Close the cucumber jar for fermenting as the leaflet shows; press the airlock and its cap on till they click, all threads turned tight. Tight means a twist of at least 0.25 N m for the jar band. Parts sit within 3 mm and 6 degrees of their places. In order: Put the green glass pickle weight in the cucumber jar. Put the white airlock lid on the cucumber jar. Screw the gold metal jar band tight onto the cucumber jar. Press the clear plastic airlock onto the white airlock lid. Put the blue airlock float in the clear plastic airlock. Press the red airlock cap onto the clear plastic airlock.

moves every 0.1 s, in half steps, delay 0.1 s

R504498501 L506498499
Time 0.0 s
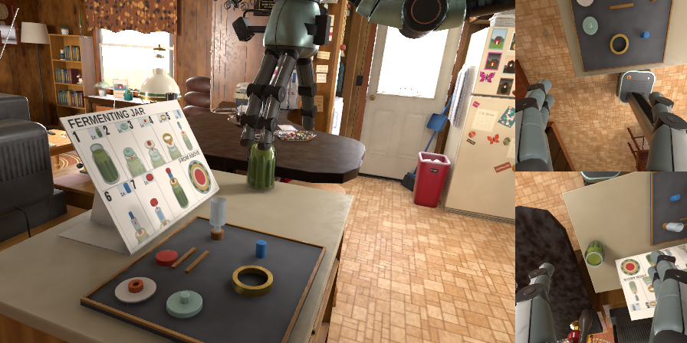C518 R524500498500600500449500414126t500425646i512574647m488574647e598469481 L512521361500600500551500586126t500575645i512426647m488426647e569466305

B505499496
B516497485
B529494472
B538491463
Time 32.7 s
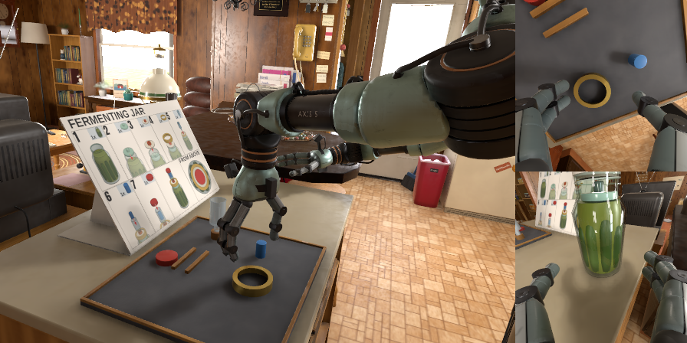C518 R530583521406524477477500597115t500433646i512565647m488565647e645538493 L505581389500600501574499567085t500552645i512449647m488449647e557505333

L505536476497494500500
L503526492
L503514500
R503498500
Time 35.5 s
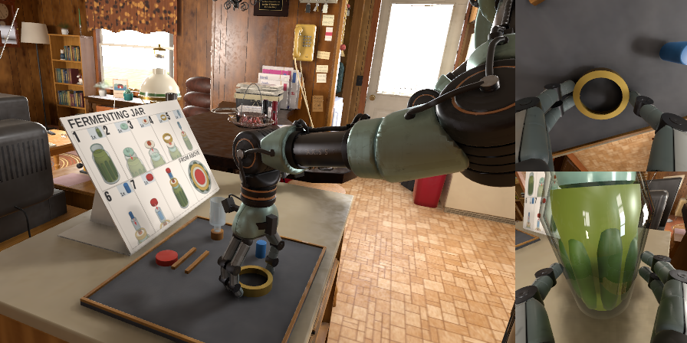C518 R510587517405524478477500597104t500439646i512560647m488560647e623526501 L505594385500600500572500570070t500545645i512458647m488458647e563512335

Rt500503500i500495500m500496500 Lt500499500i500501500
R504496501t500503500i500495500m500496500 Lt500488499i500508499m500509499
Rt500503500i500495500m500495500 Lt500475496i500517498m500518498
Rt500503500i500495500m500495500 Lt500467492i500524495m500525495
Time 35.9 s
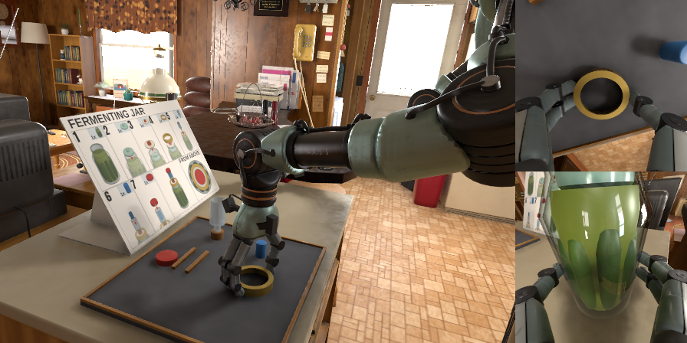C518 R510587517405524478477500597096t500442646i512554647m488555647e623526501 L505594385500600500572500570067t500543645i512459647m488459647e563512335

Rt500503500i500495500m500495500 Li500525495
Rt500503500i500495500m500495500 Lt500468492i500527495m500527495
Rt500504500i500501500m500495500
Rt500504500i500501500m500501500
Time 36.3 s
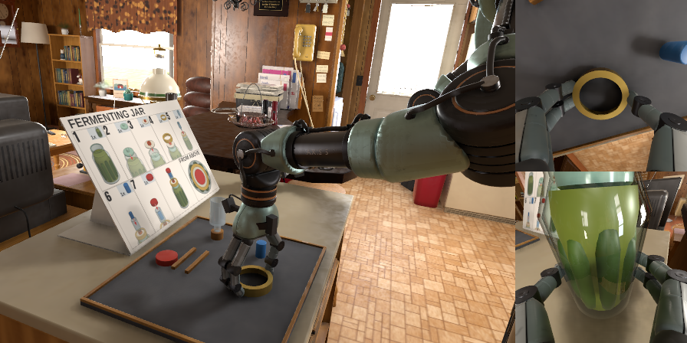C518 R510587517405524478477500597088t500445646i512551647m488550647e623526501 L505594385500600500572500570065t500541645i512460646m488460646e563512335

Rt500509500i500492500m500493500 L503488500
Rt500521500i500482500m500483500 L503474502
Rt500532497i500473498m500473498 L505460516500496497500
Rt500532496m500473497 L509450539499490494500
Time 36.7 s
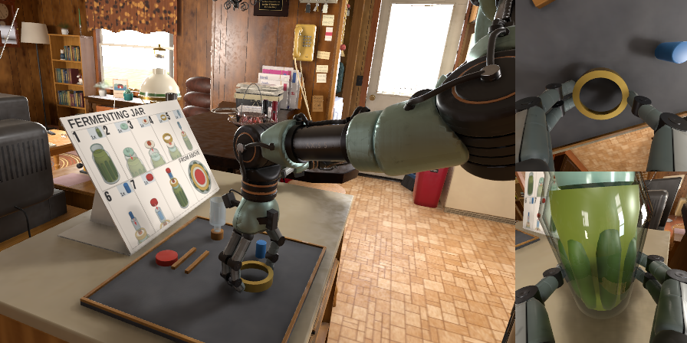C518 R510587517405524478477500597085t500448646i512550647m488550647e623526501 L506591385501600500571500570065t500541645i512460646m488460647e562510334

Rt500534495i500472497m500472497 L508444568498482496500
L503444591497476498500
Rt500533495 L494448607499470502500
L489452613502468504500
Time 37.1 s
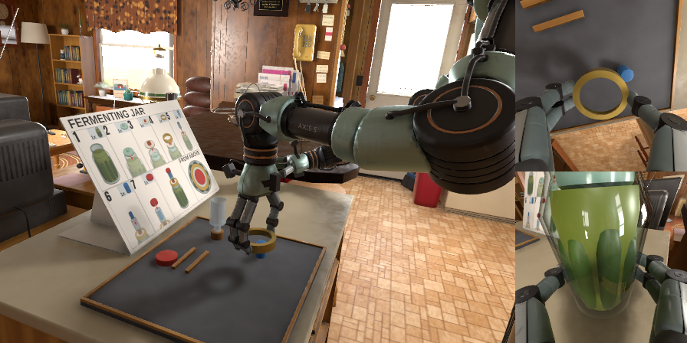C518 R510587517405524478478500597084t500448646i512549647m488549647e623526501 L506580401503600499560499580065t500541645i512460646m488460647e560517342

L487456612502468507500
L487460609504466508500
L486460614507466508500
L487460612507468508500
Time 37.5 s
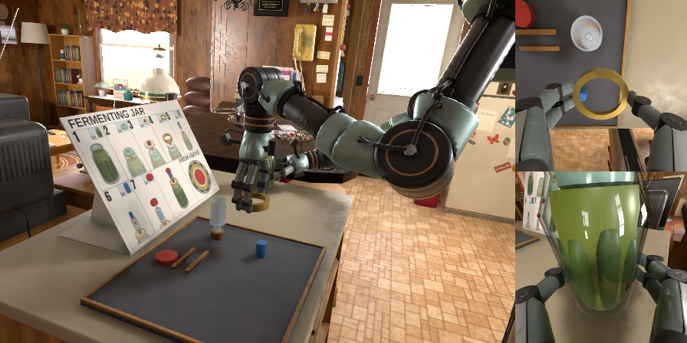C518 R510587517405524478478500597084t500448646i512549647m488549647e623526501 L502570429498600503535498594065t500541645i512460646m488460647e561534376

L489458613507468508500
L492458613508468506500
L494458612508472503500
L498458610507476500500
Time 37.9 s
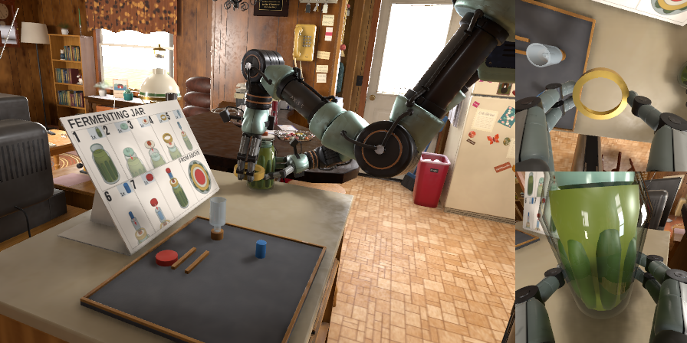C518 R510587517405524478478500597084t500448645i512549647m488549647e623526501 L500562451493600507515494599065t500541645i512460646m488460647e561535397

L501456614507478498500
L504458610504480495500
L508456610501482491500
L513456614501482488500
